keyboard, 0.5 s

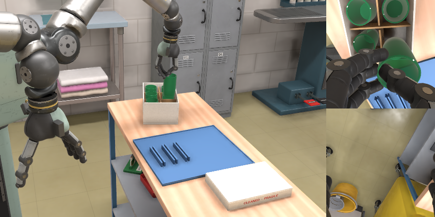R -240 517 745, 0 100 0, 66 0 75, 126, tips 0 -75 145, 23 74 147, 0 74 147, -23 74 147. L 26 607 1577, -10 99 1, 99 10 -10, 0, tips 0 6 143, 23 0 144, 0 -8 147, -23 -1 143. Base. Camera 1569, 1 44 90, 100 -3 0

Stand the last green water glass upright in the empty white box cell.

L> f20 w2 i1 l2
